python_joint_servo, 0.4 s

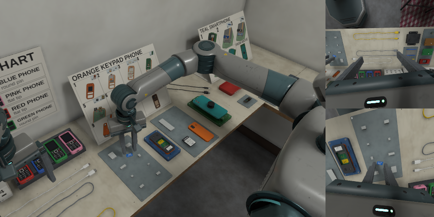R joints 91 7 -98 87 -88 82 -72, 596 60 843, 0 -1 -100, 47 88 -1, 30. L joints 110 62 -95 98 101 -100 37, 575 429 1027, 0 0 -100, 0 100 0, 128. Torso joints 630. Base. Camera 134 476 1616, 44 -59 -67, -78 -63 4
right.servo_j([1.596, 0.128, -1.717, 1.516, -1.538, 1.434, -1.265])
right.gripper.move(0.030)
left.servo_j([1.917, 1.078, -1.665, 1.718, 1.763, -1.754, 0.650])
left.gripper.move(0.128)
torso.move(0.630)
base.move(0.000, 0.000, 0.000)

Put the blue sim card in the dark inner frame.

right.servo_j([1.557, 0.123, -1.740, 1.504, -1.572, 1.404, -1.266])
